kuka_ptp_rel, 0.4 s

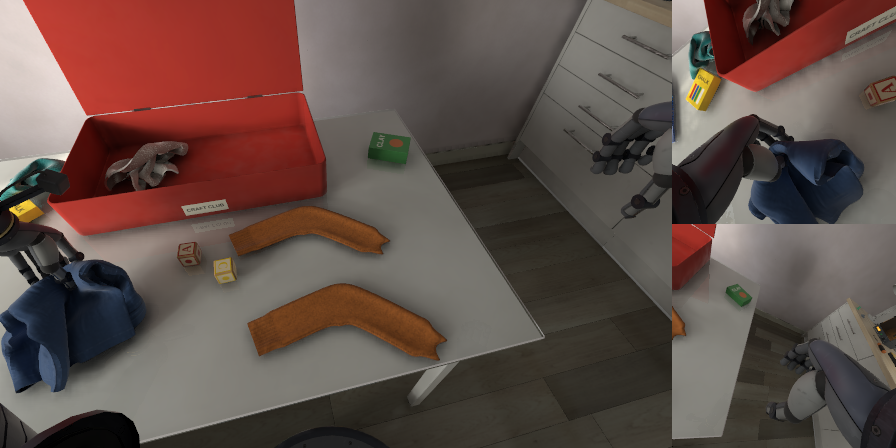R joints 105 69 -81 123 -101 82 -131, 482 -264 263, 0 0 -100, 100 10 0, 60, tips 15 9 125, 21 84 125, 4 84 125, -13 84 122, -28 87 109. L joints 76 109 -89 118 81 -72 52, 296 505 59, -36 -30 -88, -67 -58 47, 0, tips 15 -48 121, 31 -56 125, 4 -62 127, -13 -52 122, -27 -53 109. Torso joints 568. Base. Head 12 50. Camera 125 16 535, 63 13 -77, 21 -98 0

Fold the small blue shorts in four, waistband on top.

R: GRIP(60.4)
L: PTP_REL {A1 -1.04, A2 -3.78, A3 -1.25, A4 -5.65, A5 -0.14, A6 2.45, A7 -1.59}
